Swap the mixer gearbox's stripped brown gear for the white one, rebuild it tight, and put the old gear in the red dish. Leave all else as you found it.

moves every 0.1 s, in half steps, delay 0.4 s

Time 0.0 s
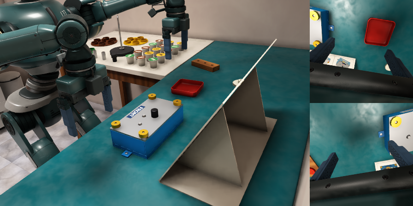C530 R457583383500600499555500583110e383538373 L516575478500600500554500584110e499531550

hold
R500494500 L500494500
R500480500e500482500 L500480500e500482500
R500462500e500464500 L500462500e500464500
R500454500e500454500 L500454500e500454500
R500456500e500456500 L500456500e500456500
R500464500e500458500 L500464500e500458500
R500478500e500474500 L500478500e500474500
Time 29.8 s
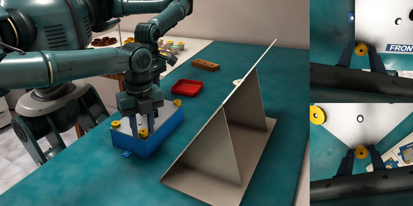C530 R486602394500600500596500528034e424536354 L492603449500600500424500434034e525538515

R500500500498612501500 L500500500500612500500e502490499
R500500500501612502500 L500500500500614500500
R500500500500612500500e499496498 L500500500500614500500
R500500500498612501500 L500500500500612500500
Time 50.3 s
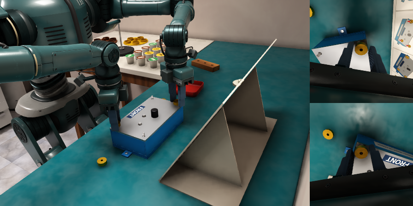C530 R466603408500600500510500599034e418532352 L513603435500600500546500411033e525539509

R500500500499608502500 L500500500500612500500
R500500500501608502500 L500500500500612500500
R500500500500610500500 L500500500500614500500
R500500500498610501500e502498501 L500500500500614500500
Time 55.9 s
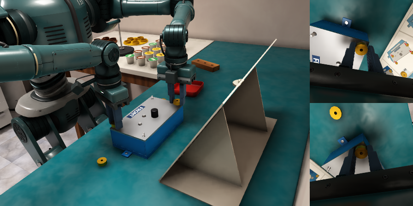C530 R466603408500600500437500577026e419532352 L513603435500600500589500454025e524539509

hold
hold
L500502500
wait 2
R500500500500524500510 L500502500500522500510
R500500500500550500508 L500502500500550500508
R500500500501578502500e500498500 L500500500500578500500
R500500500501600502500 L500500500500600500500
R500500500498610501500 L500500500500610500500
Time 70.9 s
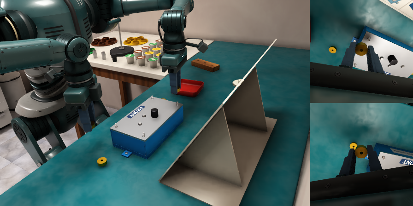C530 R450596395500600500516500599026e397529345 L512594442500600500453500412025e525534514

R500554500500516500500 L496502543500608500500
R500538500 L496504538500608500500e493500535
R500524500 L497508534500608500500e493498535
L498516530500608500500e494502529
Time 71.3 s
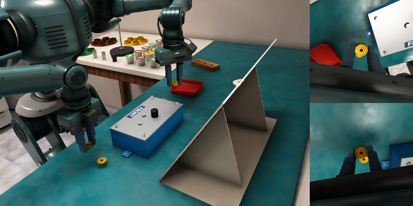C530 R447612393500600500552500585026e394537344 L512593452500600500404500471025e525535525

R500504500 L498526523502606499500e496508524
L499536519502606499500
R500500500500500500515 L500544515500608500500
L500546508500608500500
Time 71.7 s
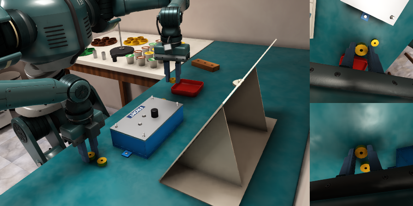C530 R447619393500600500556500583026e395541345 L511595460500600499413500549025e523535533

L499546504500606500500
R500500500 L501546502500606500500e501508496
L501544502500602500500
L500544500500572500500
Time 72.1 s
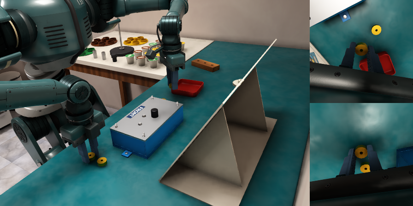C530 R447619393500600500556500583030e395541345 L511603464500600500474500596025e523538537

L500546500500536500500
L500538500
L500524500
L500512500500500500500
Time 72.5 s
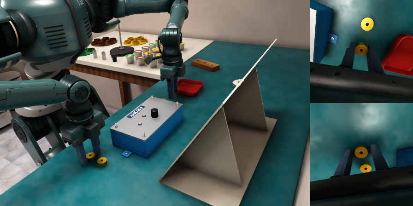C530 R447619393500600500556500583041e395541345 L511613464500600500546500589025e523541537

L500504500500502500515
hold
L500500500
hold
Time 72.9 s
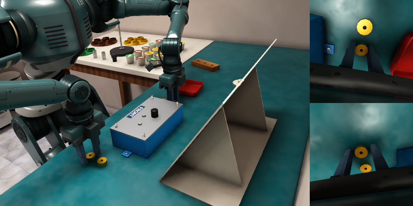C530 R447619393500600500556500583041e395541345 L511620464500600500554500584025e523544535

hold
hold
hold
hold
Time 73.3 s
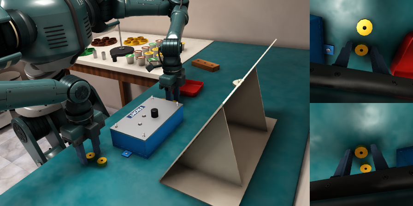C530 R447619393500600500556500583041e395541345 L511620464500600500555500584040e523544535

R500502500
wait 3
L500480500
L500458500500500500495
L499432496
L498414492
L493410481
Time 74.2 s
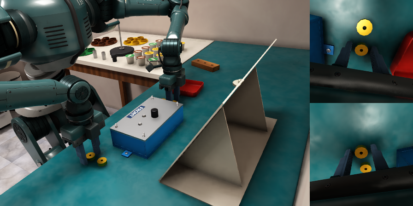C530 R447620393500600500556500583041e395541345 L511620464500600500555500584040e523545535

L487418470
L480444452e510468447
L475472434
L470490417
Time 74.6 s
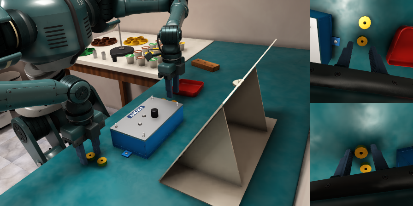C530 R447620393500600500556500583041e395541345 L511607464500600500555500584035e523539536

L468498409
L465500406
L465500406
L467498414
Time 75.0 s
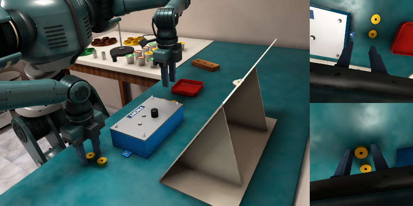C530 R447620393500600500556500583041e395541345 L507594454500600500555500584035e524533526

L472498423
L479498442
L485500461
L493500481
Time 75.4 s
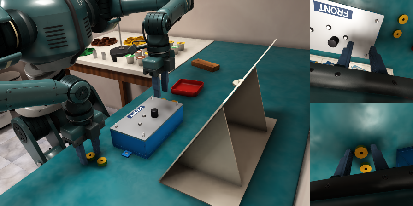C530 R447620393500600500556500583041e395541345 L499594434500600501555500584035e524533504

hold
hold
L501514502
L500528500
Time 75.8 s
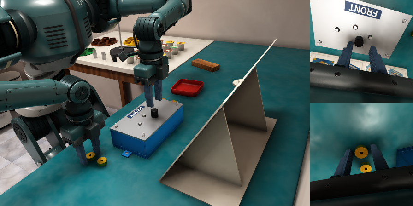C530 R447620393500600500556500583041e395541345 L494594421500600501555500584035e520534491

L500538500
L500536500
L501528502
L500518500
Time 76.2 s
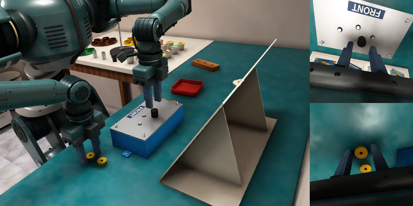C530 R447620393500600500556500583041e395541345 L494595420500600500555500584035e520534490

hold
L500502500
L500500500500498500478
hold
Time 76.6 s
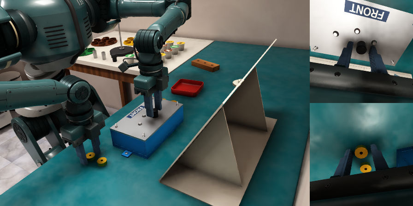C530 R447620393500600500556500583041e395541345 L494602420500600500555500584035e520538490

hold
hold
hold
hold
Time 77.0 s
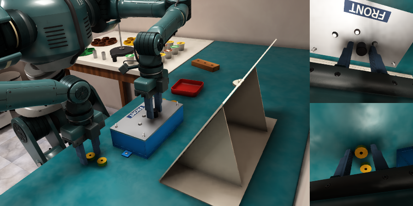C530 R447620393500600500556500583041e395541345 L494603420500600500554500584030e520539490

L500486500
L500468500
L496454501
L488450508
L462460526e503470512
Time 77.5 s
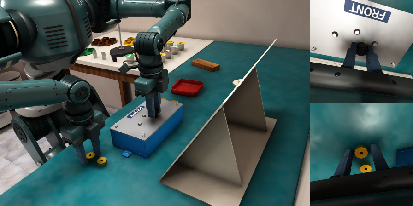C530 R447620393500600500556500583041e395541345 L494603420500600500554500584021e520539490

L435474542
L418488555
L412494556
L419498552
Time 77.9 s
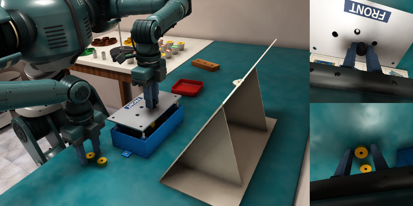C530 R447620393500600500556500583041e395541345 L492594421500600500554500584021e520535490

L430504545501502502500
L451522533
L470546519
L486574508
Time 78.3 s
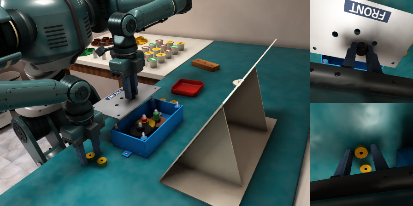C530 R447620393500600500556500583041e395541345 L475592433501600500554500584021e521531492

L494592502
L500584500
L500564500
L500542500
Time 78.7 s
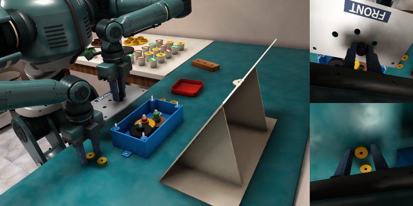C530 R447620393500600500556500583041e395541345 L466599439500600500555500584021e520534490

L500526500
L500510500
L500504500500500500515
hold
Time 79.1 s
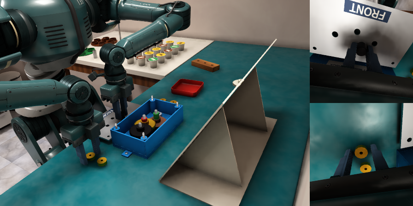C530 R447620393500600500556500583041e395541345 L465616439500600500555500584021e519545489

hold
hold
hold
hold
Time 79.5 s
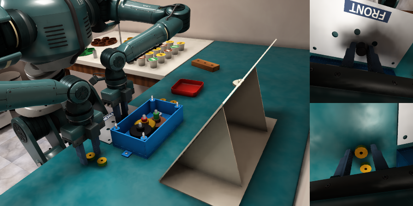C530 R447620393500600500556500583041e395541345 L465619439500600500555500584029e519547489

L500480500
L500456500500500500495
L503428497
L509412493
L518412484
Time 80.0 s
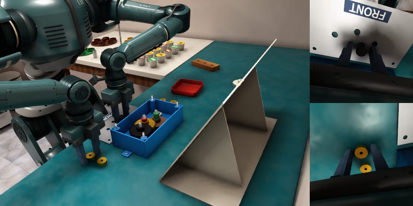C530 R447620393500600500556500583041e395541345 L465618439500600500555500584036e519547489

L532428472e502450506
L548456457e501468504
L561482445
L567502443
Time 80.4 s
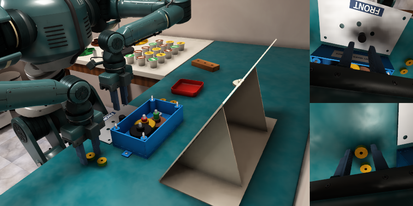C530 R447620393500600500556500583041e395541345 L467602438500600499555500584031e520539489

L562512447
L543520463
L523524479
L510518491
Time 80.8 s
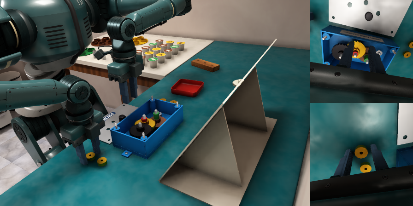C530 R447620393500600500556500583041e395541345 L478594428500600500555500584031e520532490

hold
hold
hold
L500514500
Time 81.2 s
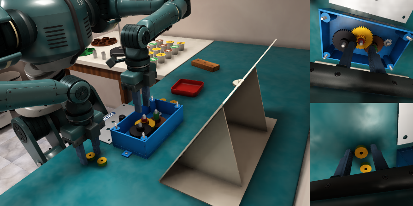C530 R447620393500600500556500583041e395541345 L486598421500600500555500584031e519535488

L500528500
L500536500
L500536500
L498528501
L500518500
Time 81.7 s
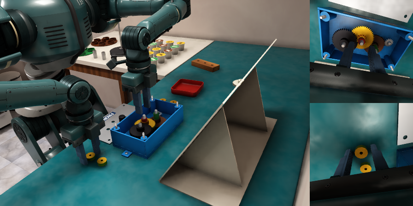C530 R447620393500600500556500583041e395541345 L486600421500600500555500584031e519536488

L501510502
hold
L500500500
L500498500500500500482
